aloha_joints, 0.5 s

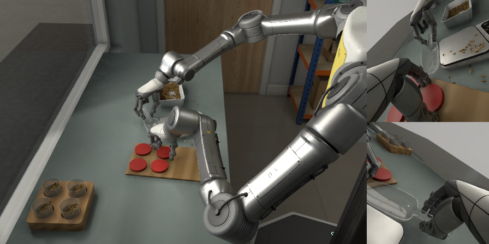R joints 64 37 -80 78 71 -26 17, 754 -47 33, 0 20 -98, 72 68 14, 15, tips 16 35 134, 26 66 135, 7 66 135, -11 47 60. L joints 31 36 -50 112 24 -69 40, 608 113 25, 1 0 -100, -91 43 -1, 64, tips 12 -11 134, 26 -90 135, 7 -92 135, -11 -43 71. Torso joints 726. Base. Camera 210 951 863, 29 -74 -61, -93 -36 0
[0.540, 0.630, -0.874, 1.951, 0.412, -1.212, 0.702, 0.62, 0.012, -0.011, 0.134, 0.026, -0.090, 0.135, 0.007, -0.092, 0.135, -0.011, -0.043, 0.071, 1.122, 0.638, -1.396, 1.359, 1.241, -0.454, 0.303, 0.14, 0.016, 0.035, 0.134, 0.026, 0.066, 0.135, 0.007, 0.066, 0.135, -0.011, 0.047, 0.060, 0.726, 0.000, 0.000, 0.000]

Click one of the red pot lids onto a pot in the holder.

[0.541, 0.629, -0.875, 1.949, 0.415, -1.215, 0.702, 0.39, 0.013, -0.015, 0.134, 0.025, -0.084, 0.135, 0.007, -0.083, 0.135, -0.011, -0.043, 0.071, 1.123, 0.638, -1.396, 1.359, 1.243, -0.454, 0.300, 0.00, 0.009, 0.057, 0.126, 0.024, 0.054, 0.130, 0.006, 0.057, 0.131, -0.011, 0.046, 0.061, 0.726, 0.000, 0.000, 0.000]
